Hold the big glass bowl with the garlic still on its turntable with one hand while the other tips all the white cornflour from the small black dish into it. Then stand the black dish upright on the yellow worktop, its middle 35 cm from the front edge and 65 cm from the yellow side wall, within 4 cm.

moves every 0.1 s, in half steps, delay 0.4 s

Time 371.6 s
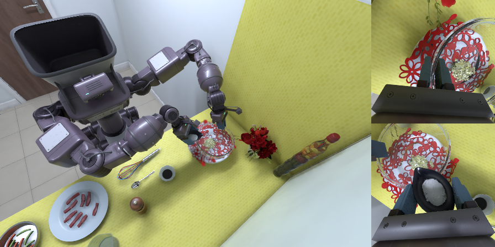C555 R517675358565574482474500403068e419657315 L560690383531590469453486413012e518635479

Re488436513
R501498499501500499500e489442515
R509494502508502494500e495470509 L499500499500500500504
R520496507519506488500e501504501
R539494514534512477500
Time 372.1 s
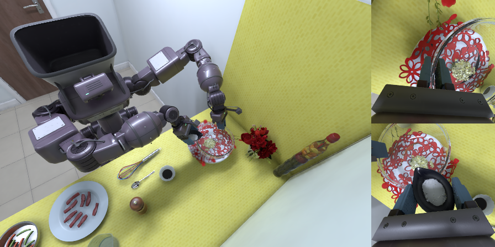C555 R517675358565574483474500403068e416640317 L560690383531590469453486413012e518635479

R553490519547518469500
R558488520557520473500
R556486518563518478500
R550488516567520485500
R546490512568524491500
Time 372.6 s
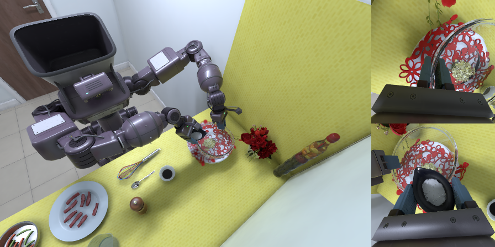C555 R525673361574567494468527409068e417641318 L559690383532590469453487413012e519637479

R540492509565528494500e518534516
R533494505562532494500e514510515
R527494500558532493500e506494511
R522494496555530490500e502486507
R517494496552526490500
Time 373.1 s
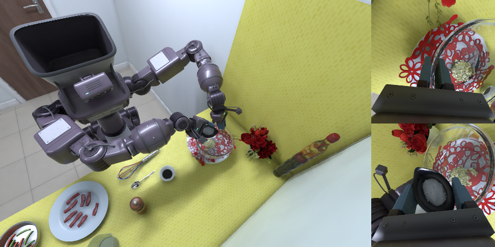C555 R538670365583555514458576451068e422655321 L559690383532590469453487413012e519636479

R511494494549524490500
R510492492547520486500
R507486493544514481500
R504482496540510477500e498576487
R503478497538510473500e501600499
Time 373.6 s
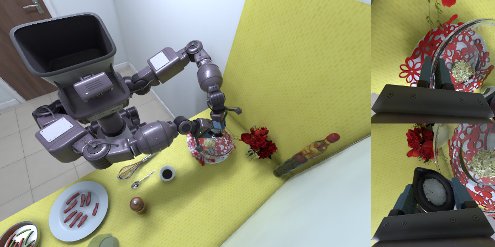C555 R544669364590541515458590506068e423656322 L559690383532590469453487413012e519637479

R503472494537508471500e501616514
R500466492534504471500e503612530
R500470492527502473500e503594535
R500476492519502476500e503570535
R500488494509502487500e501540523
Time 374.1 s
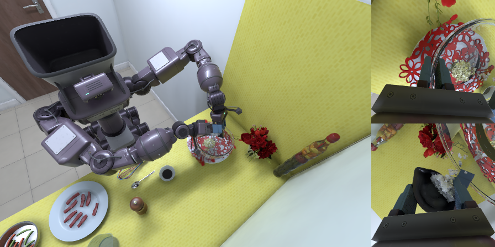C555 R545662362598512517482586547068e423678321 L560690383531590469453486413012e518636479

hold
hold
hold
hold
hold
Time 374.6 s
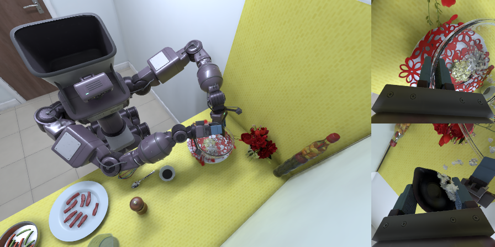C555 R545658360599497516494582557068e423693328 L559690383532590469453487413012e519636479

hold
hold
hold
hold
hold
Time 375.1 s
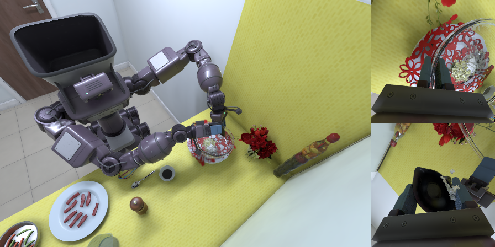C555 R545658360599497516494582557068e423693328 L559690383532590469453487413012e519636479

hold
hold
hold
R501498501506496503500
R504496501512492505500e503494503
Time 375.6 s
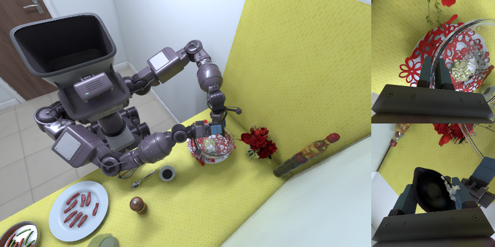C555 R545658360599497516494582557068e423694328 L559690383532590469453487413012e519636479

R507494501518488510500 L500500500
R510492504523484513500
R511492502529482516500
R510494501530482514500
R506496500519488509500
R503498500507496504500
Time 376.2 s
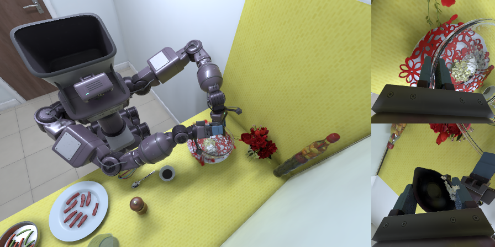C555 R546657361597500522485575565068e424689327 L559690383531590469453487413012e518636479

hold
hold
hold
hold
hold
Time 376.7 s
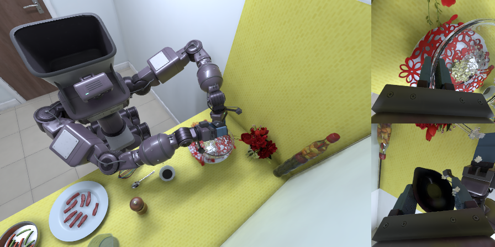C555 R548656361594503533472561574068e425684326 L559690383531590469453487413012e518636479

hold
hold
hold
hold
hold
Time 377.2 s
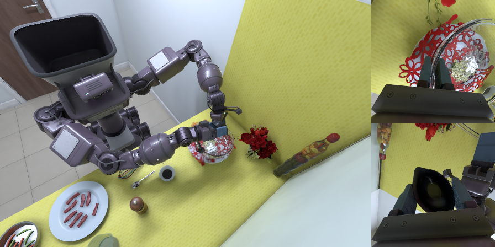C555 R548656361594503533472561574068e425684326 L559690383531590469453487413012e518636479

R498500496490504499500
R495500490477510498500 L500500500499502501529
R489500485462518501500
R485500481449524503500 L500500500500500500500
R482500475441520511500
